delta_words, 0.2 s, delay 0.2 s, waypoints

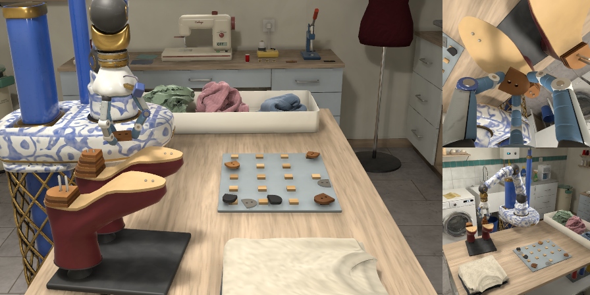R -223 361 1037, -1 100 2, -98 -1 -19, 43, tips 0 -30 146, 25 14 146, -25 15 146. Base. Camera 637, -1 36 93, 100 2 0

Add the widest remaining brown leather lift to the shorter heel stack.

R left 90 down 10 near 70 tipnear 1 cw 17 tipleft 1 close 14t500512496i485490494m515491494
